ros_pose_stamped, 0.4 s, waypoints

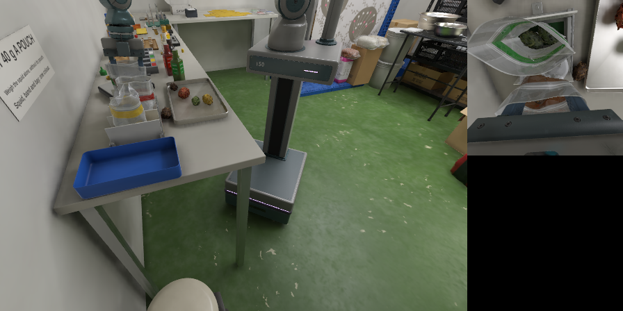R 536 -393 961, 17 1 -99, -67 74 -10, 62. Base. Camera 1029 191 1236, -69 -30 -66, -40 92 0
pose: {position: {x: 0.5359, y: -0.3927, z: 0.9611}, orientation: {x: -0.361, y: 0.929, z: -0.023, w: 0.080}}
gripper: {position: 0.0624}
base: {forward: 0.0000, left: 0.0000, turn_left: 0.000}

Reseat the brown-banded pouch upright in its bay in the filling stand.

pose: {position: {x: 0.5340, y: -0.3940, z: 0.9465}, orientation: {x: -0.361, y: 0.929, z: -0.024, w: 0.080}}
gripper: {position: 0.0659}
